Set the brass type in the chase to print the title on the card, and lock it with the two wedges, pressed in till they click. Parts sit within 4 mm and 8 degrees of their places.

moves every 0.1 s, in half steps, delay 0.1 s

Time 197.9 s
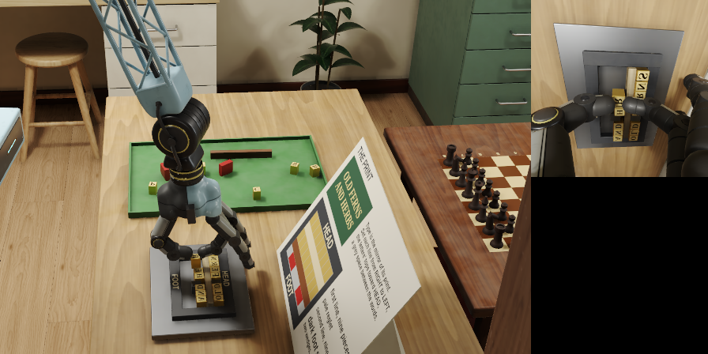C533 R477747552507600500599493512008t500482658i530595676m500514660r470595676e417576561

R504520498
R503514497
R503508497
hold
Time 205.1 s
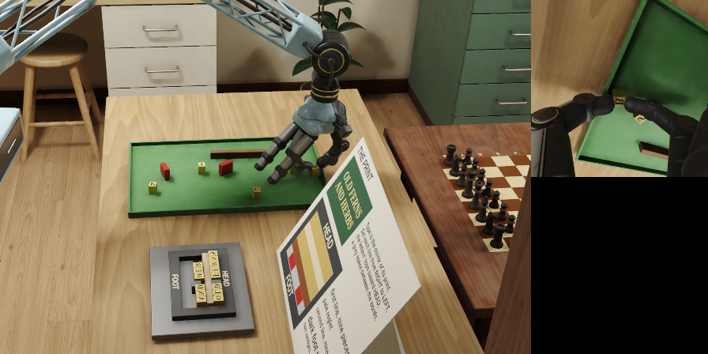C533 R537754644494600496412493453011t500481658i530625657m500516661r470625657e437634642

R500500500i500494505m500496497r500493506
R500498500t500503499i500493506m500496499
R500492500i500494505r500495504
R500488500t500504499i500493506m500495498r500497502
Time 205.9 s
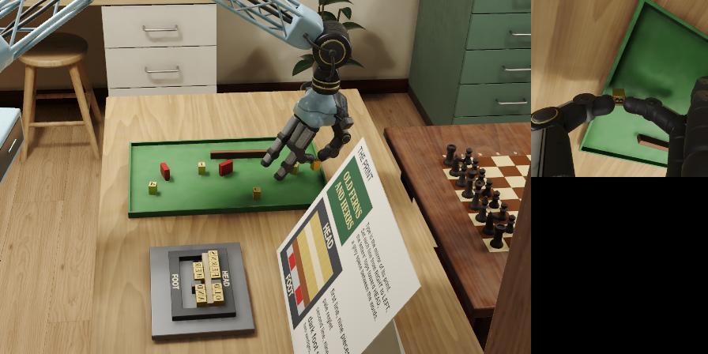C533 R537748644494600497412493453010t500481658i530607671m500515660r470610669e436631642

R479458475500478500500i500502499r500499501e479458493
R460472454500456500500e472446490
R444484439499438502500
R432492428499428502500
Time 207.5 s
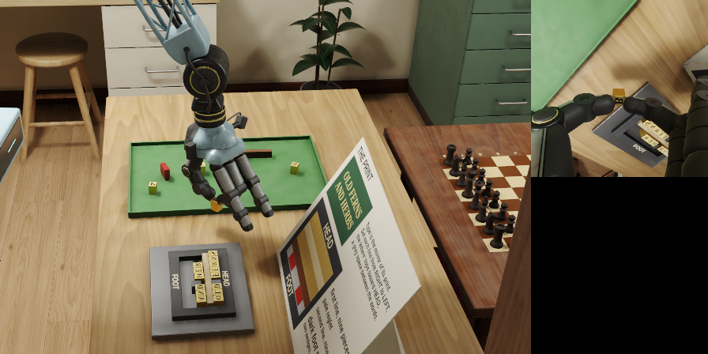C533 R484740587507600496580492440010t500481658i530607671m500515660r470607671e412577595

R470502429499446502500
R476502431499450502500
R479504434499452502500e500492446
R483510429500454503500e507498457
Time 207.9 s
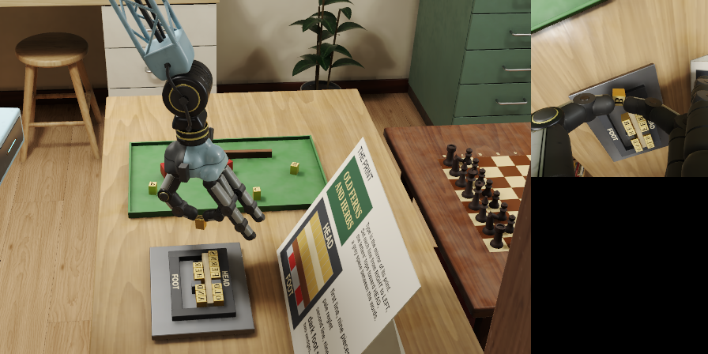C533 R478740572507600498597493477010t500481658i530607671m500515660r470607671e411573579

R489514429502454501500e512504460
R494514435500460500500e514506465
R496510455500472500500e510504472
R498506477500486500500
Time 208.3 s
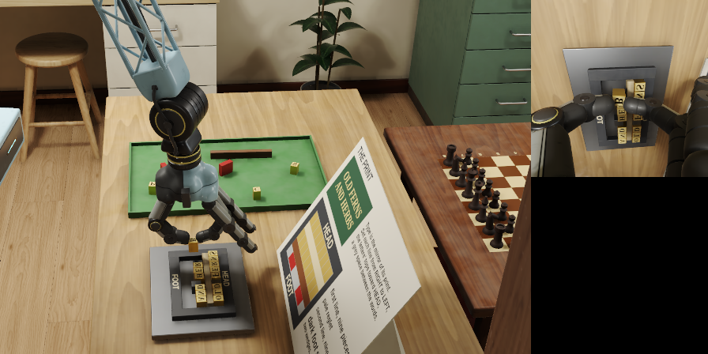C533 R476743557507600501599493508010t500481658i530607671m500515660r470607671e413574570

R499504492
hold
hold
hold
R500498500500498500500
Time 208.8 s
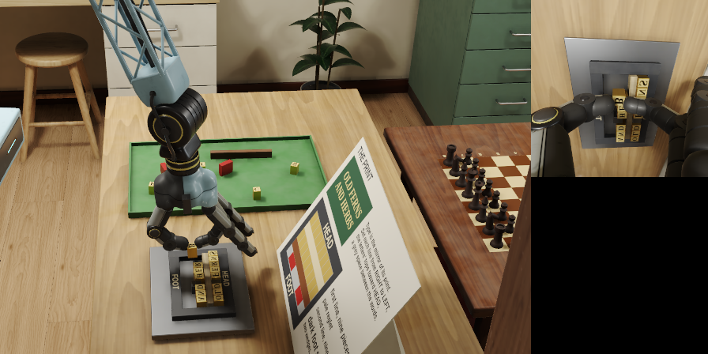C533 R475744556507600501599493511010t500481658i530607671m500515660r470607671e414574568

R500500500
R506506499
R510514500
R510522500
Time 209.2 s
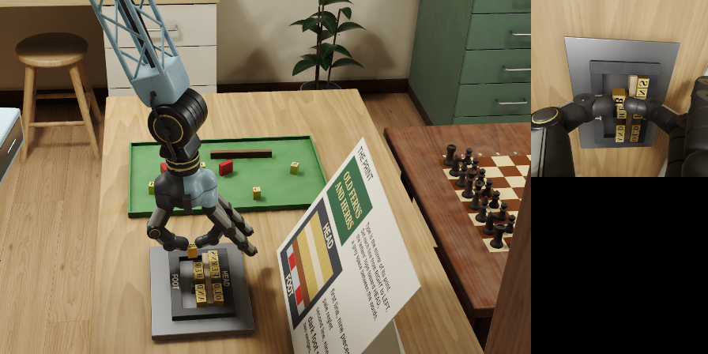C533 R476744556507600501599493512010t500481658i530607671m500515660r470607671e415575568

R506524499
R504524498
R504518498
R504514498t500506497i500500499m500493497r500501499
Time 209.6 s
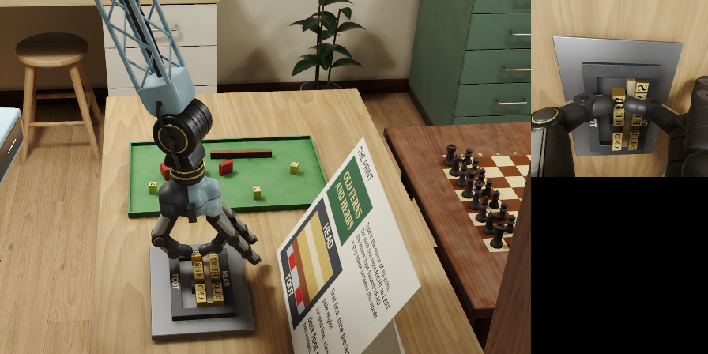C533 R477749556507600501599493512010t500481658i530607671m500515660r470607671e420578567

R503508497
R501504498
hold
hold
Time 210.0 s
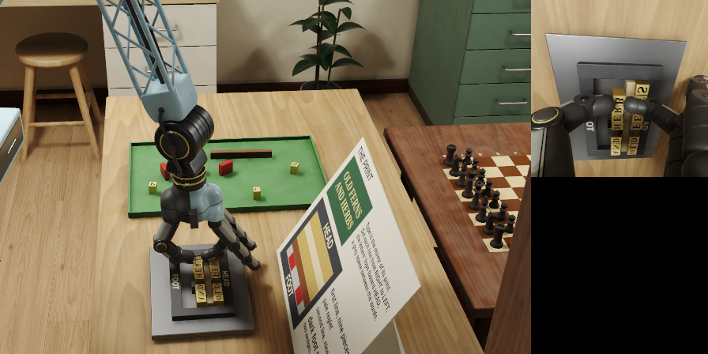C533 R478752555507600501599493512010t500482658i530602674m500515661r470604673e422579566

hold
hold
hold
R499502502
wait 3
Rt500503498i500504498m500496498r500503498
Rt500501500i500501500m500499500r500501500
Rt500499500m500501500
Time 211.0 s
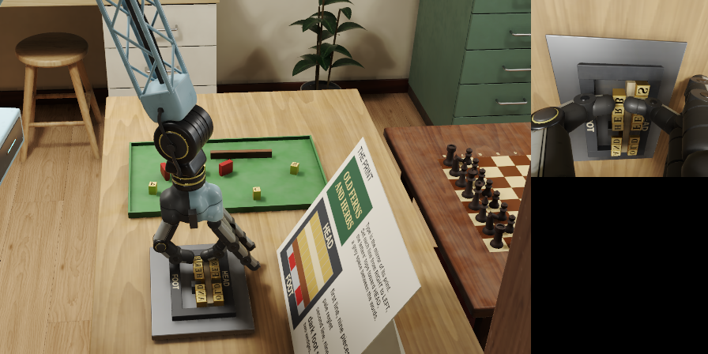C533 R478752555507600501599493512010t500482658i530602674m500515661r470603673e422579566

hold
Rt500498500m500502500r500500501
Rt500498500m500503500r500498501
Rt500497500i500506497m500506501r500504498
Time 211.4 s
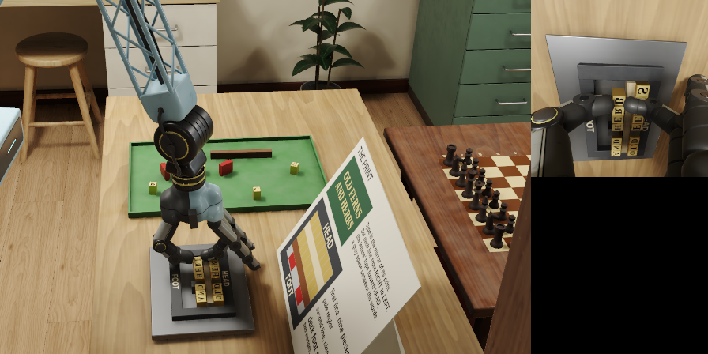C533 R478752555507600501599493512011t500481658i530600675m500516660r470604673e422579566

Rm500506501
Rm500506501r500504498
Ri500501500m500505501r500502499
R503496500i500501500
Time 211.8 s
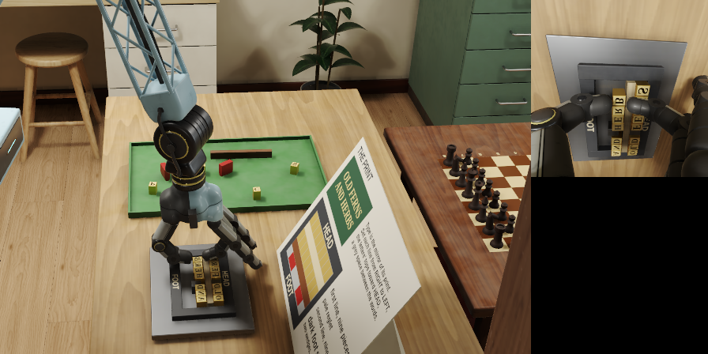C533 R478752555507600501599493512018t500478658i530605672m500520660r470608671e422579566

R500486500m500504502
R502470504500498500500i500504498m500501501r500503498
R503452513500496500500i500508494m500498500r500508494
R510448535500488500500i500514490m500497499r500507495
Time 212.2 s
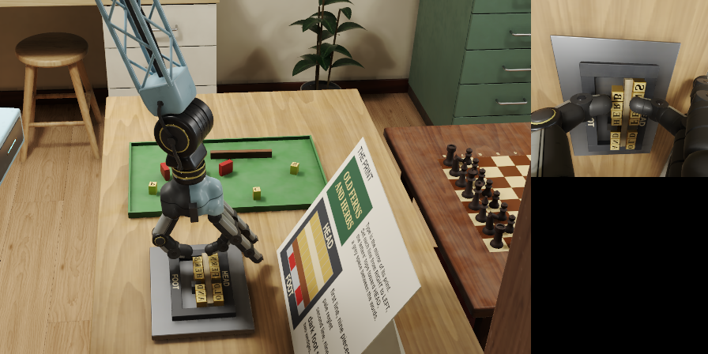C533 R478747556507600501599493513021t500478658i530607671m500523661r470609670e419577567

R522458567499478502500i500514489m500497499r500513490
R535476599499468502500i500510491
R548490618500462500500i500506495r500509493
R556498624500458500500i500504497
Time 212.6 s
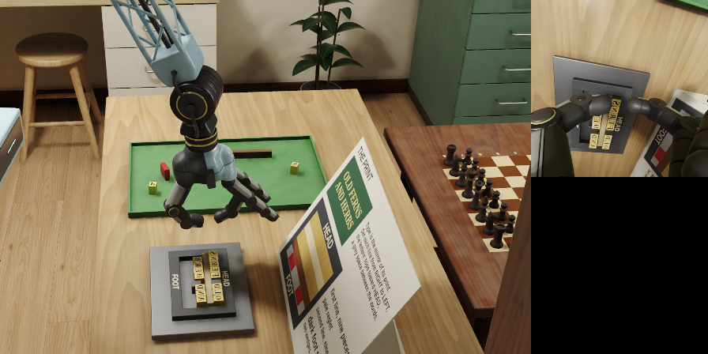C533 R484739572507600502595493531019t500478658i530621660m500520660r470620661e414574573

R565500626500456500500r500504497
R569502624500456500500
R571500621501458498500
R574500621503458500500e544538541
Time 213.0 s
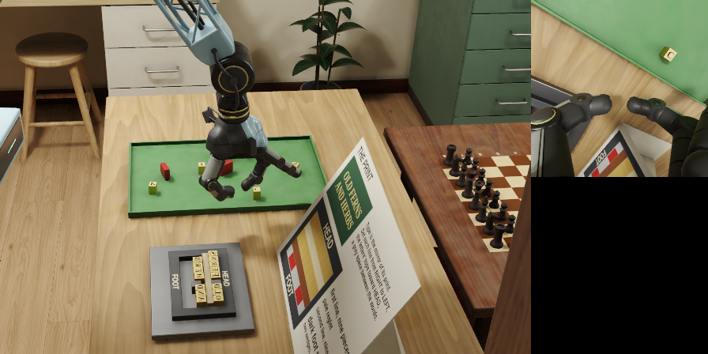C533 R498739599505600503580494560018t500478658i530624658m500520660r470624657e420580582

R577500620503456500500i500501499r500501499
R578504619501456498500
R577506618501458498500
R571512613501460498500
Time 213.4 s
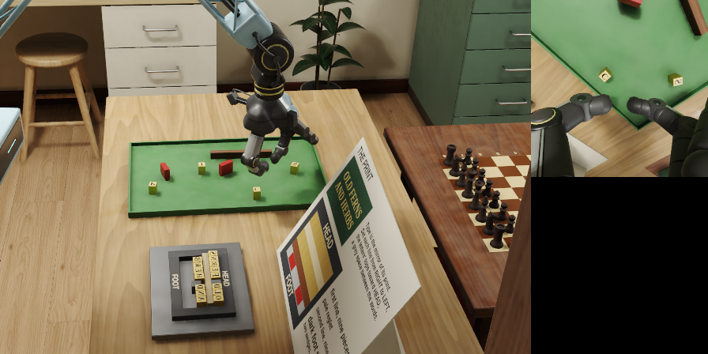C533 R514740625503600505557494582018t500478658i530623658m500520660r470623658e431589592

R563522603501464498500
R548524581503472497500i500502498
R530518548503482497500
R513508521
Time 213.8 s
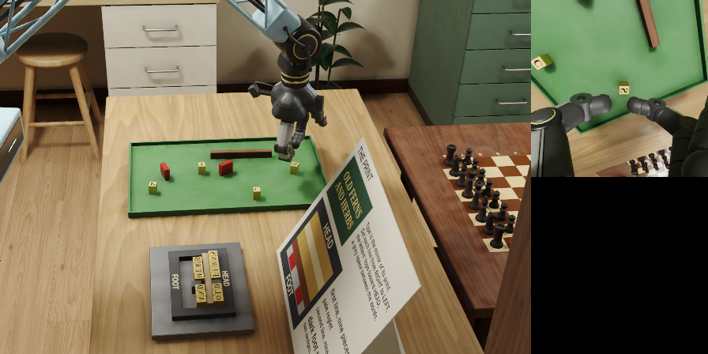C533 R525744645502600506536494593018t500478658i530623658m500520660r470623658e441602599

R503502505501498498500
hold
hold
R500500497
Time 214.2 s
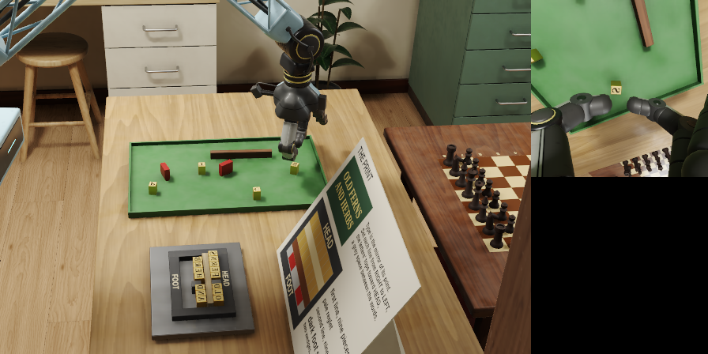C533 R526745647502600506533493594018t500478658i530623659m500520660r470623658e443605600

hold
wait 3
R501508498
R503518497
R503530497
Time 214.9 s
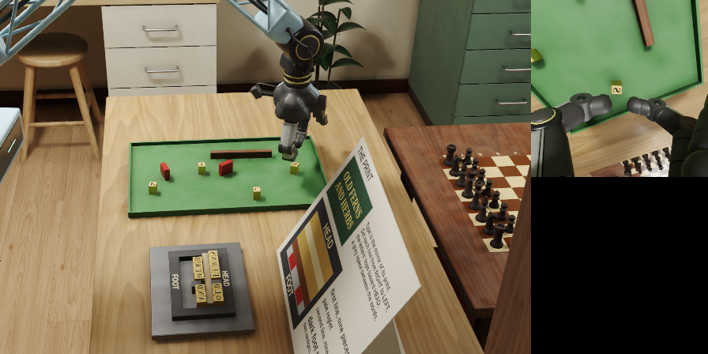C533 R526745646503600506533493594018t500478658i530623659m500520660r470623658e443605600

R501532498
R500530500
R500526500
R501516498
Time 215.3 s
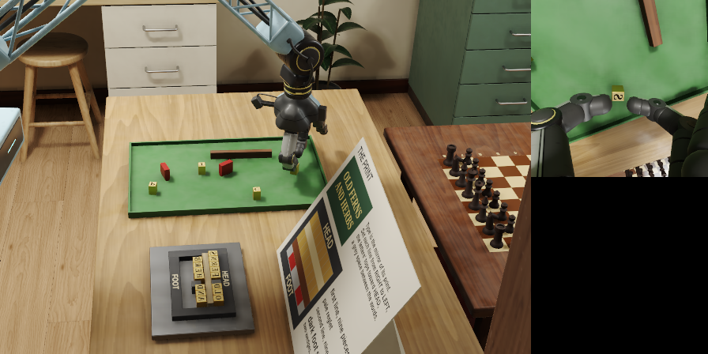C533 R527752646502600506534493594018t500478658i530623659m500520660r470623658e446608601

R500508497
R498504499
hold
hold
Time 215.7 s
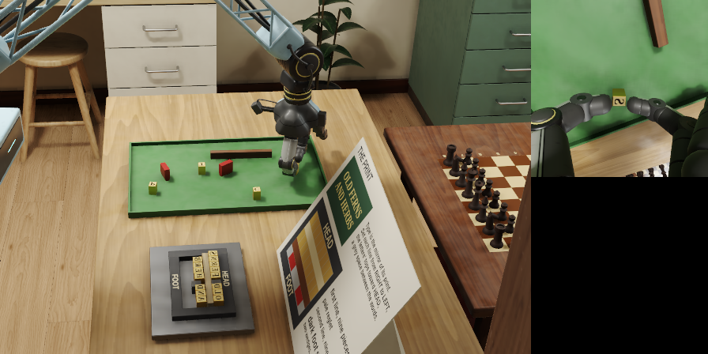C533 R527754646503600506534493594018t500478658i530623659m500520660r470623658e447609601

hold
hold
hold
R500498500
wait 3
R500500500t500504499i500502498m500496500
Rt500505499m500495500
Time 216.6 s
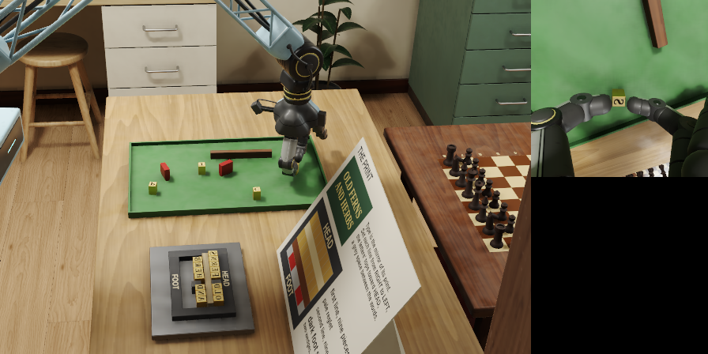C533 R527754646503600506534493594018t500478658i530623659m500520660r470623658e447609601

Rm500495500
Rt500504500m500495500
Rt500500499i500502498m500497498r500501499
Rt500501499i500499500m500495497r500498501
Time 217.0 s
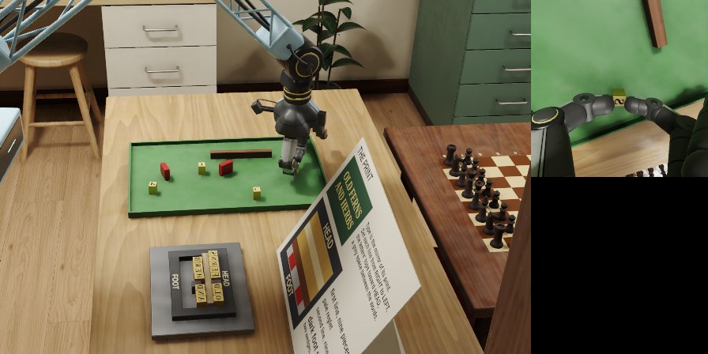C533 R527754646503600506534493594011t500481658i530622659m500516661r470623658e447609601

R500500500t500501498i500497502r500496503
R500498500t500503498i500497502m500495498r500496503
R500494500i500499501r500498501
R500488500t500504499i500499500m500494498r500499501
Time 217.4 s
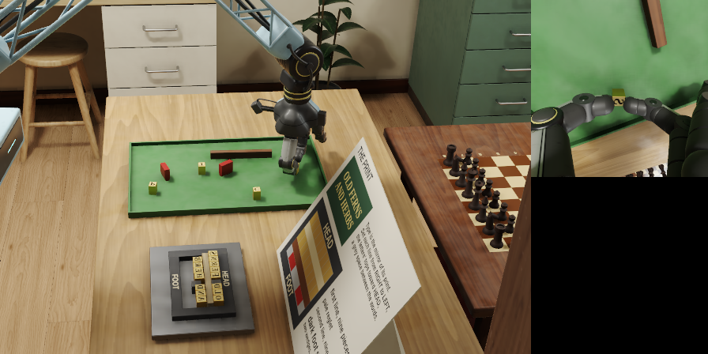C533 R527754646503600506534493594010t500481657i530614666m500515660r470615665e447609601

R500476500t500504498i500499500m500493497r500499500
R500462500t500505498i500497502r500499501
R497450495t500506497i500492505m500492496r500498502
R492448488500504500500i500492505r500494504
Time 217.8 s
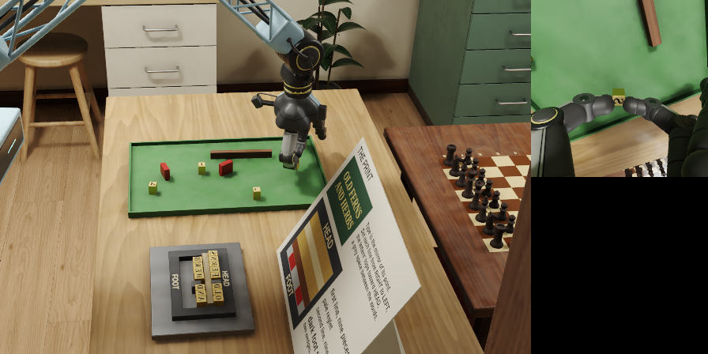C533 R527749646503600506534493594010t500481658i530612667m500515660r470612668e445607601

R481456466500512500500i500492505r500497502
R463472438500524500500i500493504r500496502
R446484409502532501500
R433492393502538501500r500497502e451444468
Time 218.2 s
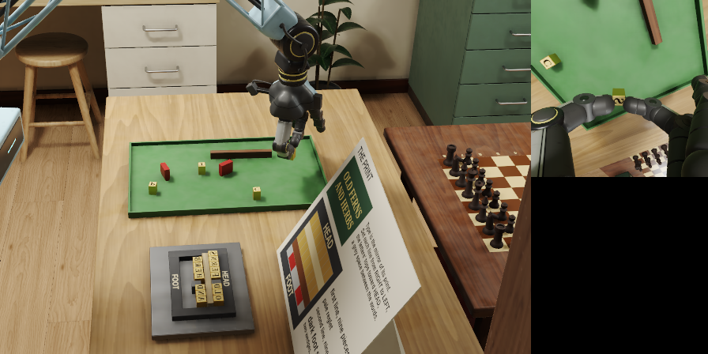C533 R523740639504600506542493590010t500481658i530603673m500515660r470607671e439598596

R429498385499542502500i500497501r500495503e450446469
R428500383499544502500e453452466
R429500382499544502500i500497501r500498501
R427498381499542502500i500497501r500499500
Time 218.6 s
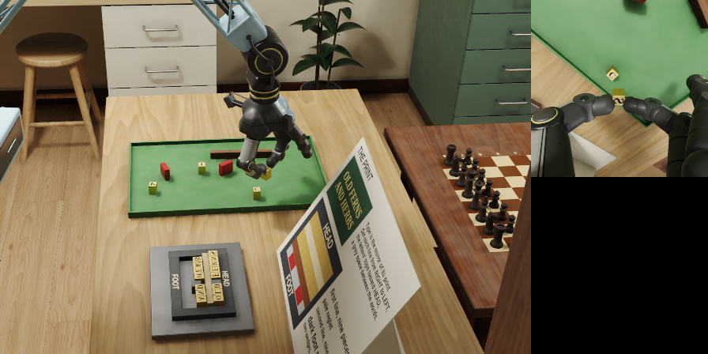C533 R508740615505600506567492574010t500481658i530598675m500515660r470602674e428586589

R428498383499542502500
R429500382499544502500i500498501r500498501
R429502382499544502500r500497501
R429504385499542502500
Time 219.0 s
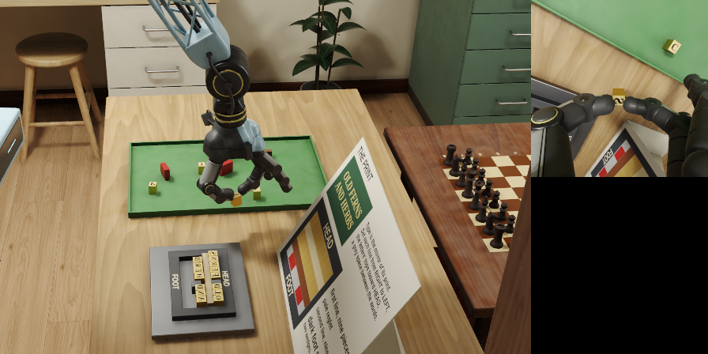C533 R493740590507600504587492548010t500481658i530595676m500515660r470600674e419578580

R433510390499540502500
R439518401499536502500r500497501
R454518426499528502500
R473512457499516502500
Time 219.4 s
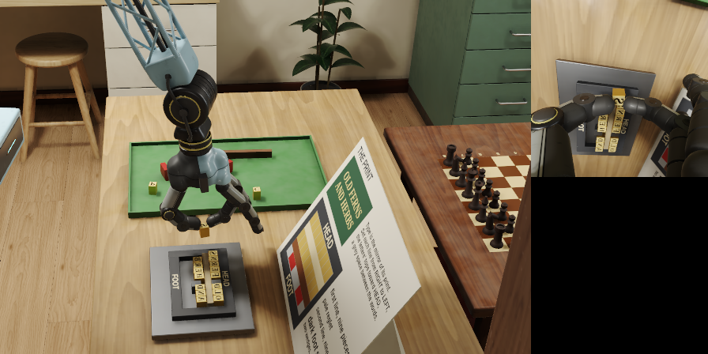C533 R479742566507600502598492520010t500481658i530594676m500515660r470597675e413574572

R488506480499506502500
R496504492499502502500
hold
hold
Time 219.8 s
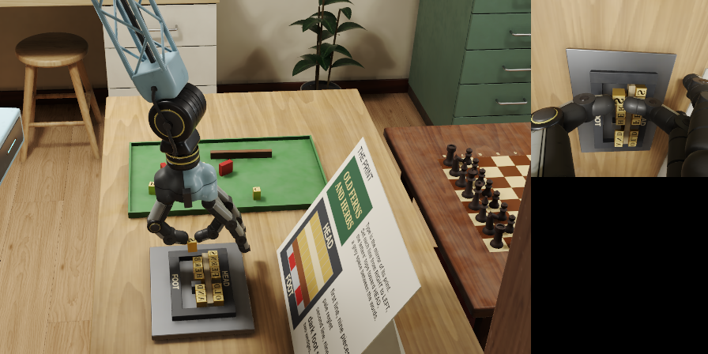C533 R475744560507600501599493513010t500481658i530594676m500515660r470595676e414574569

hold
R503506500
R506512499
R507514498
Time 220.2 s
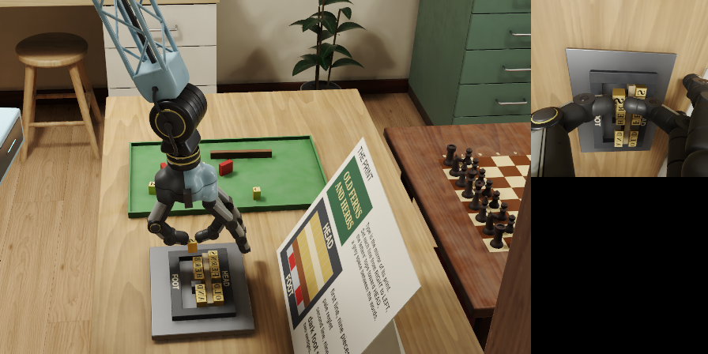C533 R475744560507600501599493513010t500481658i530594676m500515660r470595676e414574569

R504514498
R501512498
R501510498
R501510498
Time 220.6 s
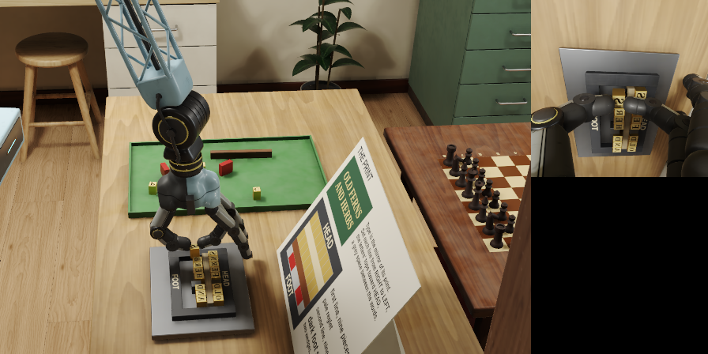C533 R476748560507600501599493513010t500481658i530594676m500515660r470595676e418576569

R503514500
R503514500
R503512500
R503508500
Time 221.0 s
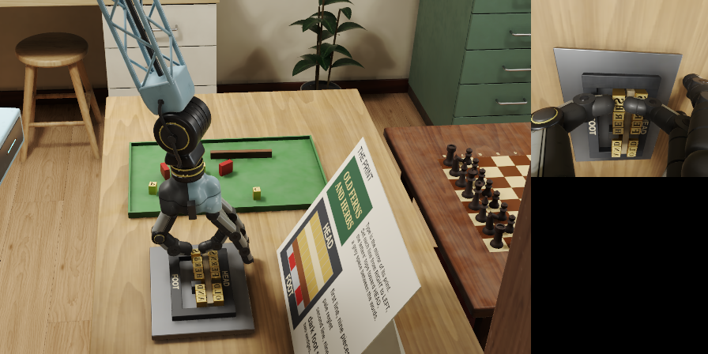C533 R477750559507600501599493513010t500481658i530594676m500515660r470595676e420578569

R504504501
R502502501
R500500500
hold
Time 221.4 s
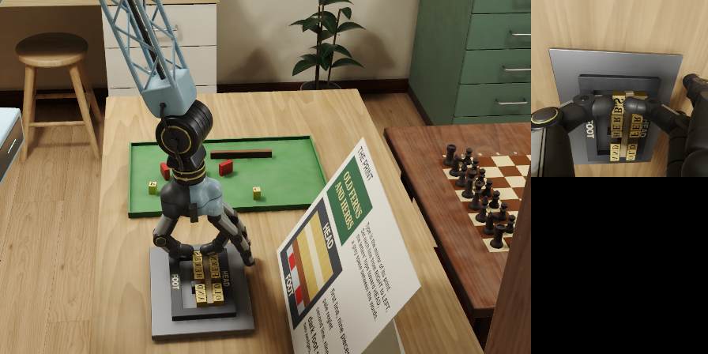C533 R478752560507600501599493513010t500481658i530594676m500515660r470595676e422579568

hold
Rt500504498m500494497
Rt500501499m500498499
R500498500t500499500m500501500
R500490500
R499476502t500499500
